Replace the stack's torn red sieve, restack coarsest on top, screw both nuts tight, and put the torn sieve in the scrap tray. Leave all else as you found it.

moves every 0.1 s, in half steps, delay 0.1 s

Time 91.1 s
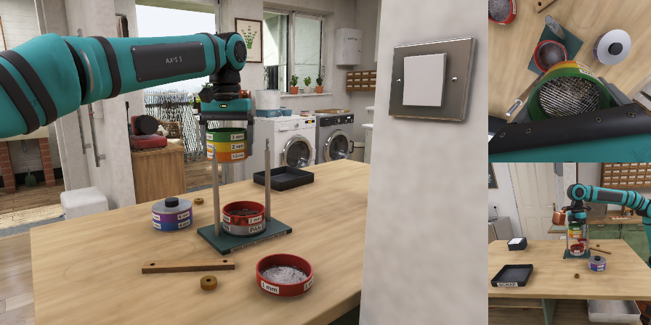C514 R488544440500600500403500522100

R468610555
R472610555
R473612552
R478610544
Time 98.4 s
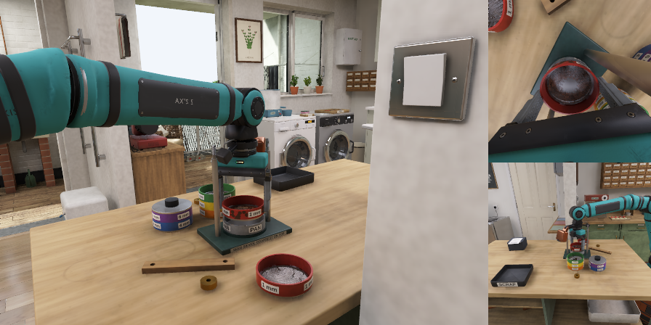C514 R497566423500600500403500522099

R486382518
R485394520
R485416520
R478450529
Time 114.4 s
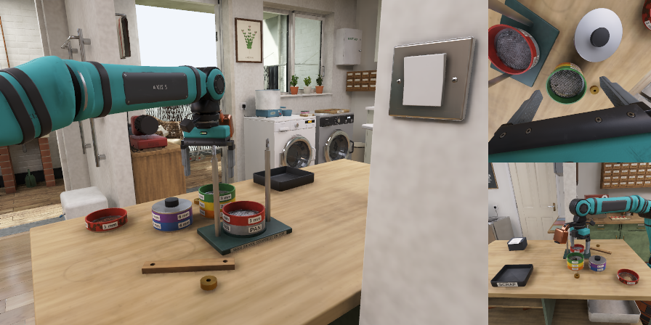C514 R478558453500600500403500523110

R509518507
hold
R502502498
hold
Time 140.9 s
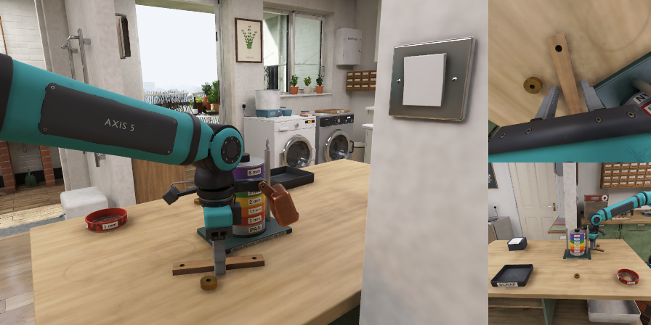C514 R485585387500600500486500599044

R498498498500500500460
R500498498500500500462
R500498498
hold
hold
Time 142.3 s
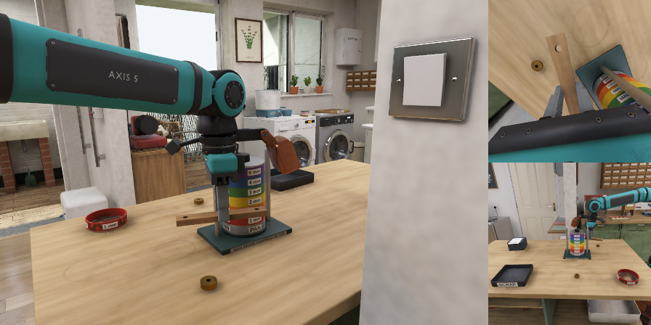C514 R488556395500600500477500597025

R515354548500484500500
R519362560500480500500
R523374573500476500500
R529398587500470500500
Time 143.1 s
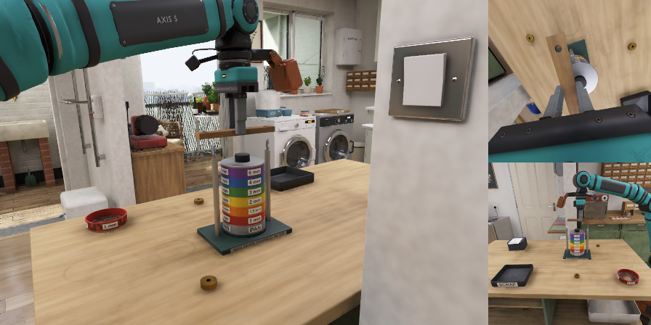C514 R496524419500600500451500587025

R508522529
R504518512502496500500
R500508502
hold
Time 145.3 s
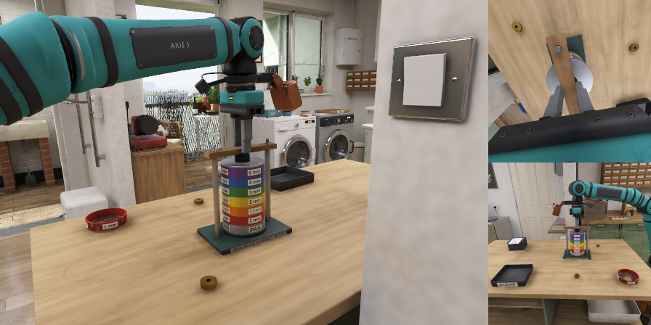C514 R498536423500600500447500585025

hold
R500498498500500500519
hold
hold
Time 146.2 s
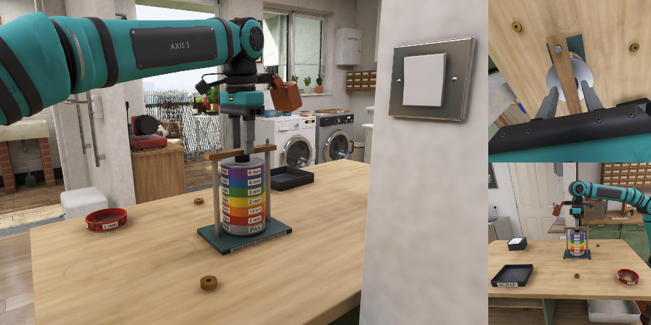C514 R498535423500600500447500585044

R485464520500492500500
R468476545500482500500
R451496570500472500500
R436528588500462500500
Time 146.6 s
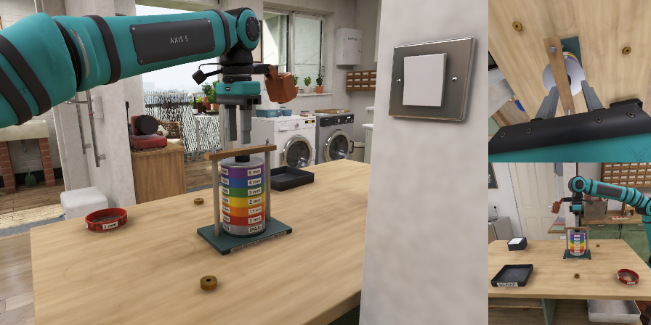C514 R494530429500600500440500580044

R431558597500456500500
R431586599500450500500
R431600599500448500500
R433610597500448500500
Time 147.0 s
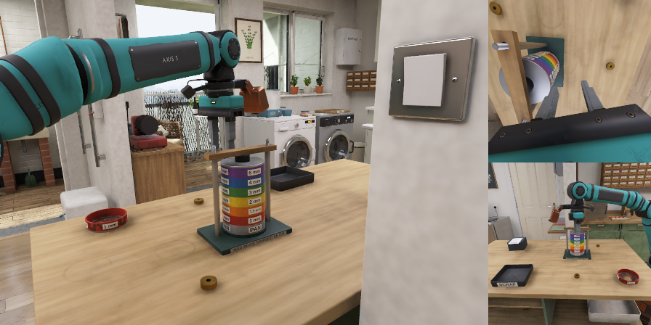C514 R483543445500600499421501561044

R433612597502448500500
R433612595502448500500
R435612594502450500500
R440604588500454502500
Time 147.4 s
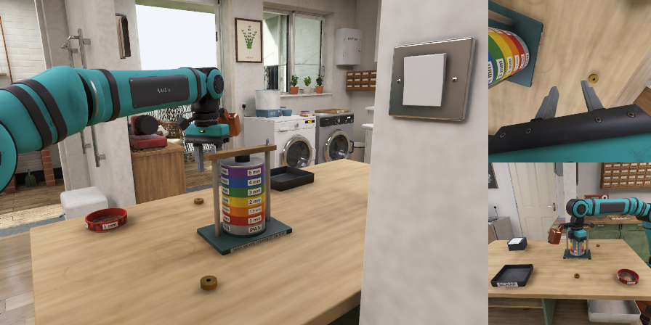C514 R472562462501600500406501535044

R448590576500458502500
R462566556500468502500
R473542536502478500500
R484520518
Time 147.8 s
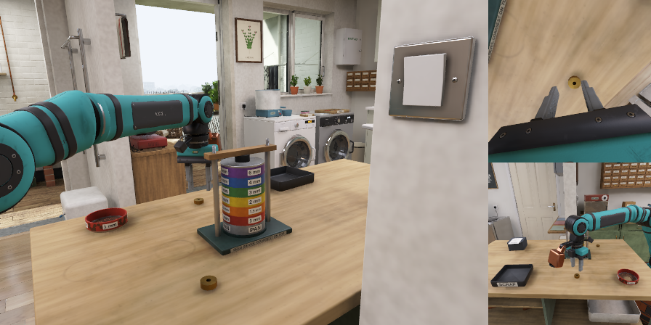C514 R465575473500600499401500515044

hold
hold
hold
hold
hold
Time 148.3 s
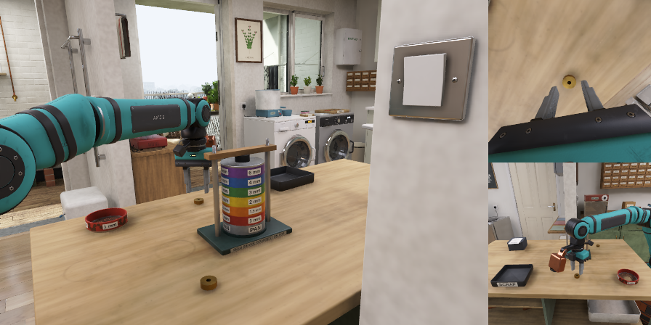C514 R464576474501600500401500513044

hold
R503496495
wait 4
R500504498
R500514498
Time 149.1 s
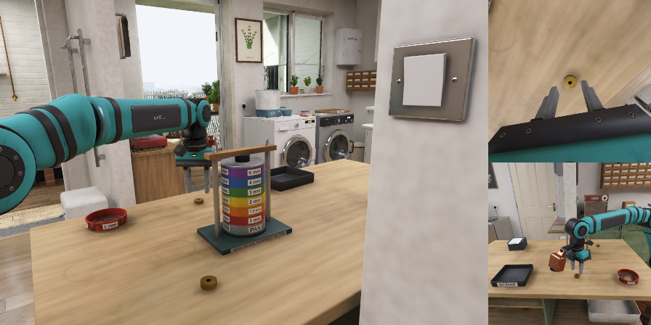C514 R464576474501600500401500513044

R500528498
R500540498
R500538498
R500530498
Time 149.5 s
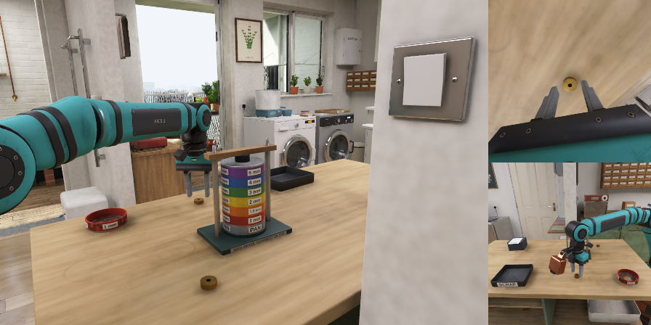C514 R464581474500600500401500513044

hold
hold
R501498496
R501498496500498500460
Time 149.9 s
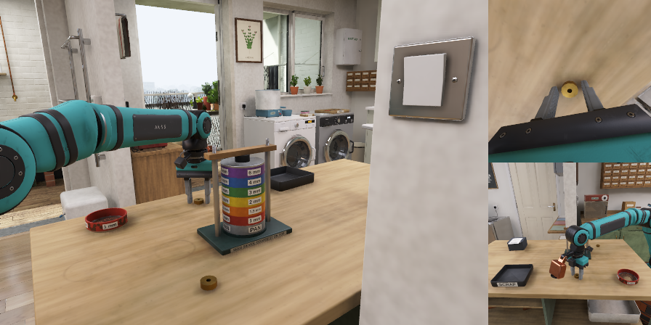C514 R464585474501600500401500513044

R501498496500498500460
R500496498500500500467
hold
hold
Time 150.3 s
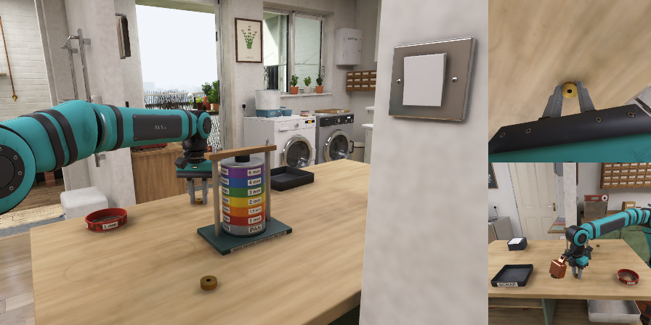C514 R464585474501600500401501513027

hold
R505488491500492500500
R510478484500484500500
R520456469500468500500
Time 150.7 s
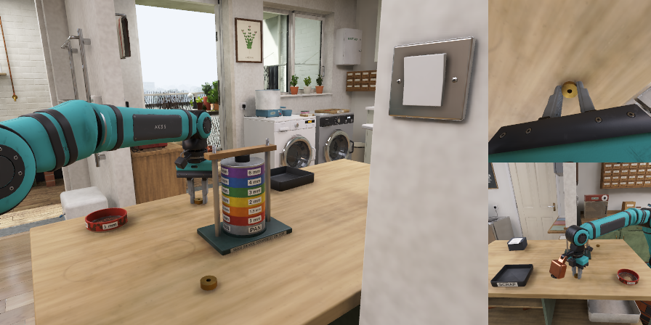C514 R465584473501600500400501509027

R530434455500452502500
R541410437500434502500
R550392426500420500500
R555384419500410500500
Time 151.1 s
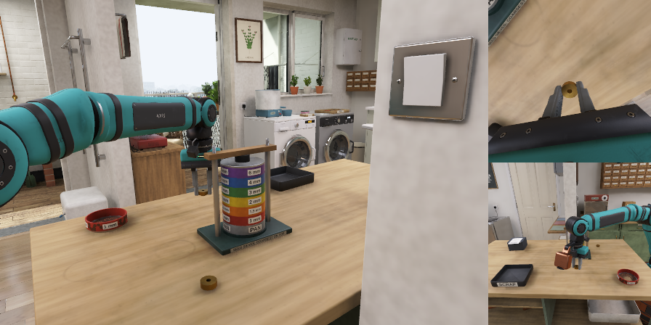C514 R470571465500600500403500476027

R557380417500406500500
R557380417500406500500
R559378417498406500500
R565380422498406500500
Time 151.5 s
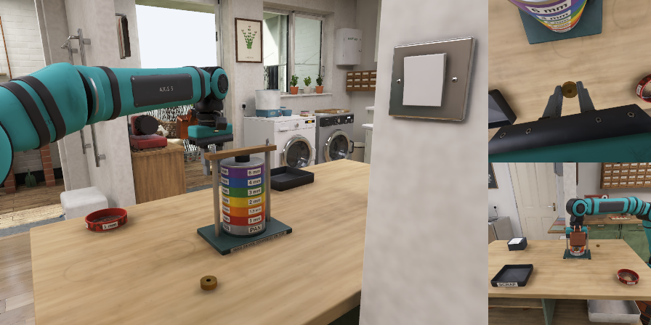C514 R480552451500600501429501429027

R577384430498404500500
R590392438500406500500
R601400443500406500500
R607412446498410498500
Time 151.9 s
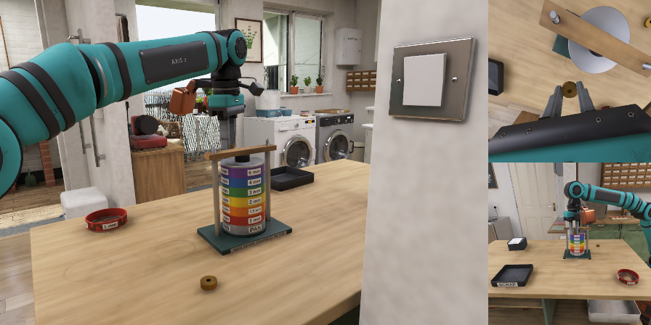C514 R494533441500600501476501403027

R604426451498416498500
R591454459498430498500
R574484465498446500500
R549510477500466500500
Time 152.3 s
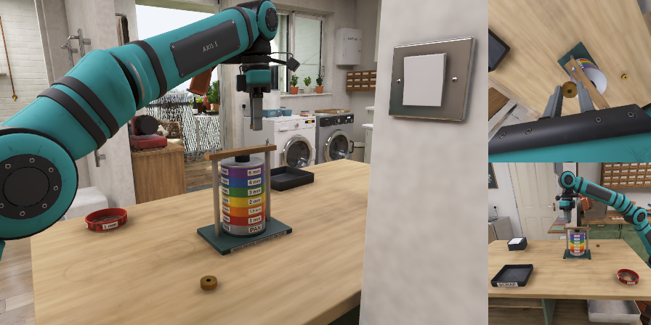C514 R510524434500600500519500402027

R526522486500482500500
R507518493500492498500
hold
hold
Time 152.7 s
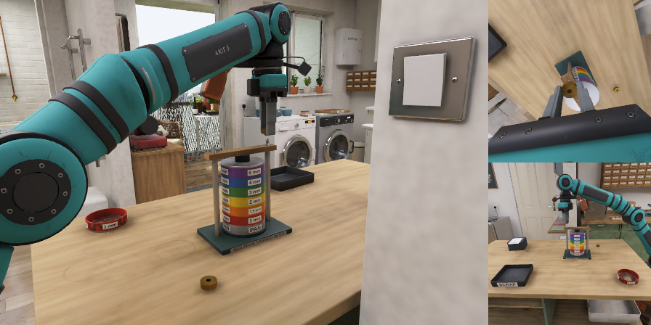C514 R513528432500600500528500404027

hold
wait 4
R496498499
hold
hold
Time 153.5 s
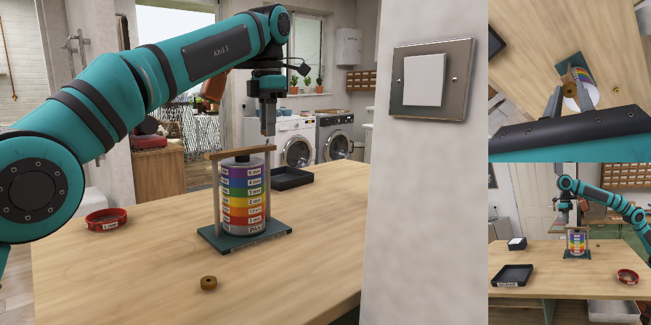C514 R513528432500600500528500404027

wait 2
R498502498
R500506498
R500510498
R500512498
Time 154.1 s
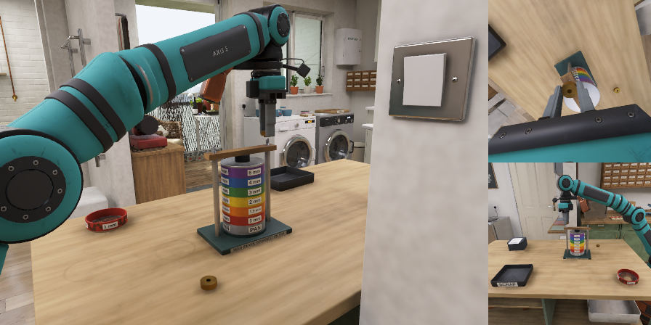C514 R513529432500600500528500404027

R498508498
hold
hold
R498498498
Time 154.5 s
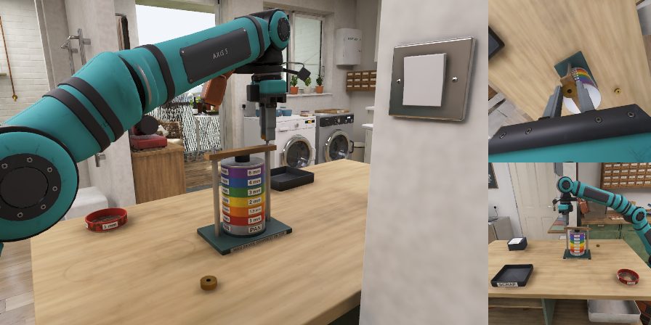C514 R513530432500600500528500404027

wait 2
R498504498
R498512498500506500500
R498512498500544500500
R498506498500588500500
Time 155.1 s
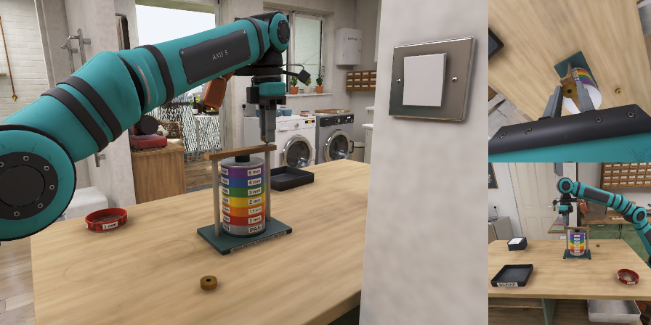C514 R513532432500600500522500402027

R498500498500620500500
R498500498500634500500
R498500498500638500500
R498500500500640500500
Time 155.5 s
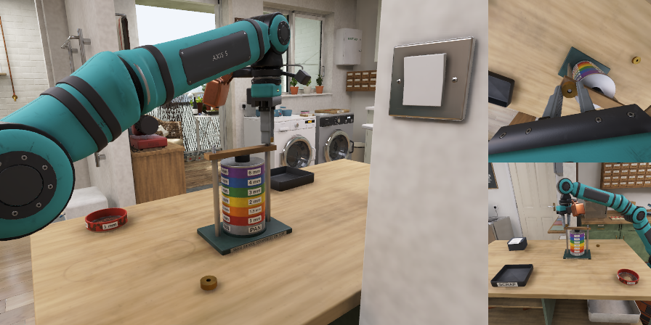C514 R513532432500600500453500412027

R498500500500640500500
R498500500500640500500
R498500500500640500500
R498500500500640500500
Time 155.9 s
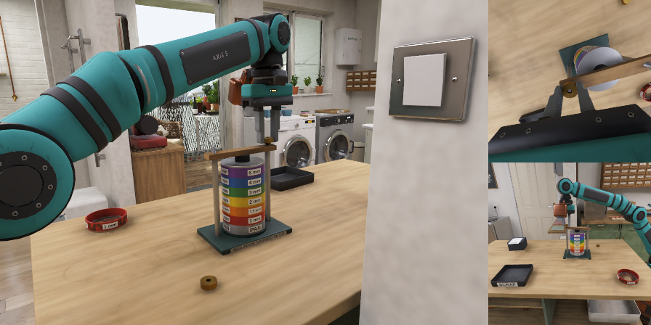C514 R513532432500600500404500473027

R498500500500640500500
R498500500500640500500
R498500500500640500500
R498500500500640498500
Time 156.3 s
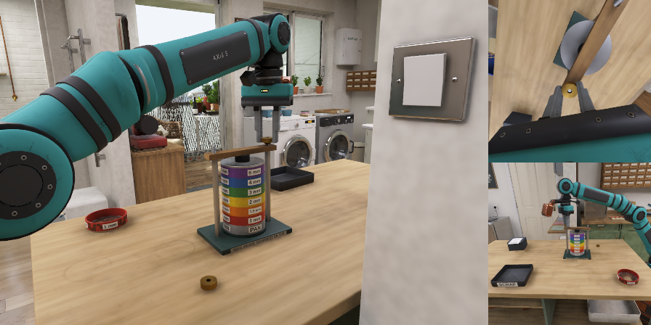C514 R513532432500600500413500550027

R498500500500640498500
R498500500500640500500
R500500500500640500500
R500500500500640500500
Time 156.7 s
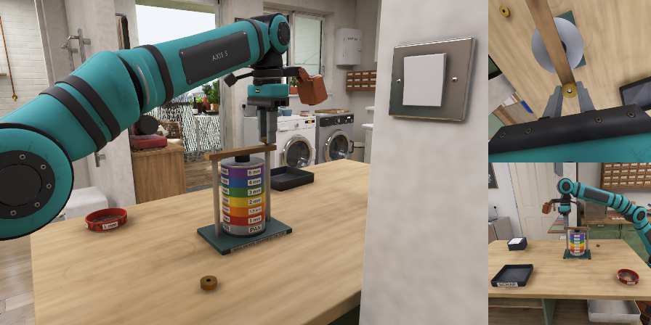C514 R513532432500600500476500597027

R500500500500640500500
R498500500500640500500
R498500500500640500500
R498500500500640500500
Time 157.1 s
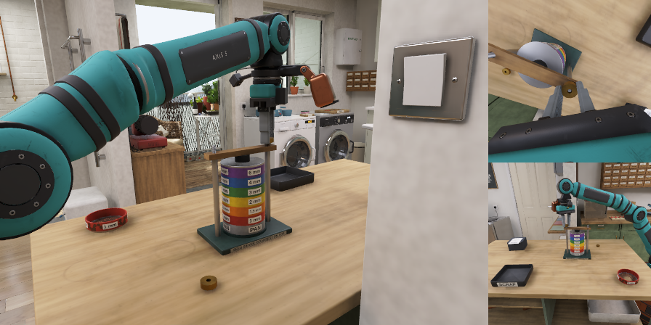C514 R513532432500600500553500585027

R498500498500640500500
R498500498500640500500
R498500498500640500500
R498500498500634500500
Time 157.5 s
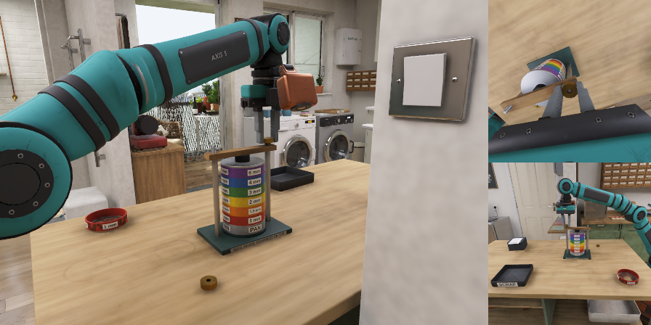C514 R513532432500600500598500522027

R498500498500596500500
hold
hold
R498500498500506500500
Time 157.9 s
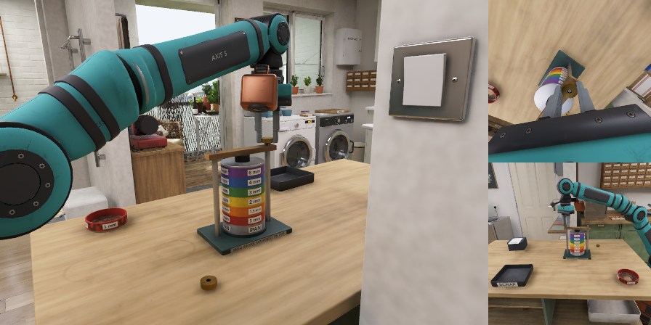C514 R513532432500600500598500480027

hold
hold
hold
R498500498500456500510
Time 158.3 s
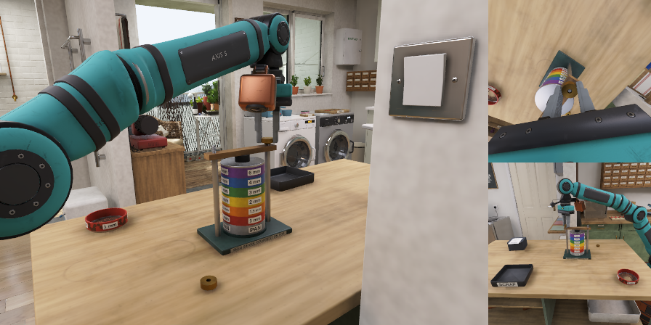C514 R513532432500600500598500479027

R498500498500412500509
R498500498500376500500
R498496498500366500500
R498496498500364500500
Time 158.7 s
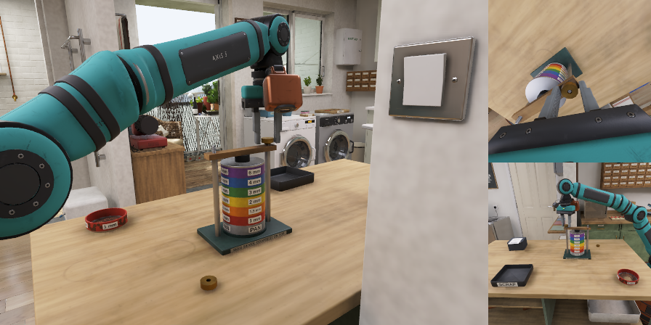C514 R513533432500600500593500536036

R498498498500364500500
R498498498500362500500
R498496498500362498500
R498496498502362498500
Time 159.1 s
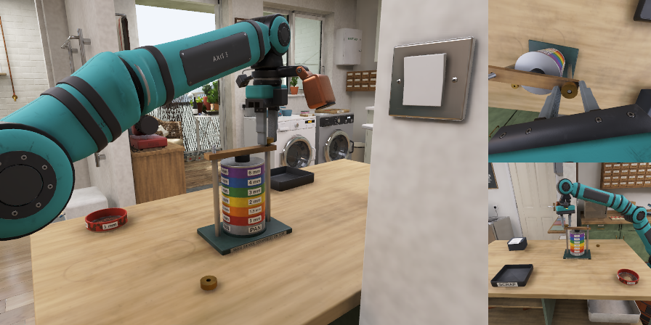C514 R513533432500600500540501592036

R498496498502364500500
R498496498500364500500
R500498498500364500500
R498498498500362500500
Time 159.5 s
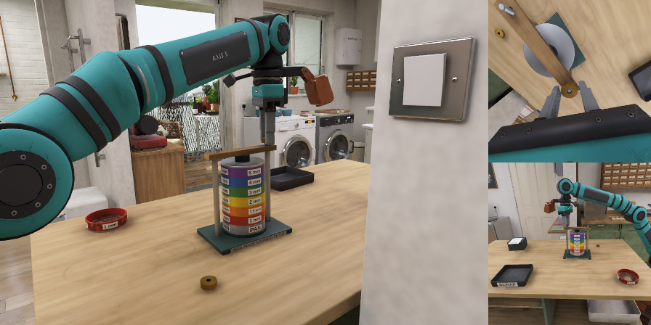C514 R513533432500600500463500593036

R497496496502362500500
R498496498502364500500
R498496498502364500500
R500498498500364500500
